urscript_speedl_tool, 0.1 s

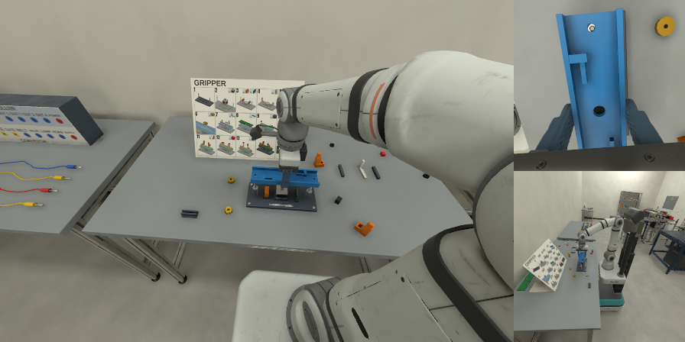R 82 410 366, 0 100 0, 8 0 100, 56. Base. Camera 524, 0 73 68, 100 0 0

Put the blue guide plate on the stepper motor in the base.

speedl(in_tool([0.001, -0.001, 0.037, 0.00, 0.00, 0.00]), a=5)
rq_move(153)
set_base([0.000, 0.000, 0.00])
